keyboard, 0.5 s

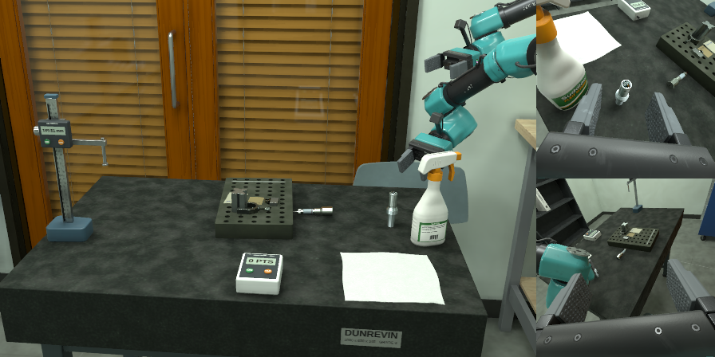R 489 344 1681, -87 20 -44, -45 2 89, 94. L 362 536 1391, -69 43 -58, -65 -4 76, 56. Camera 1538, 0 38 93, 100 0 0

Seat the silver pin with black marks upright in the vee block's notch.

L> a6 f19 w5 k2 q2 l1
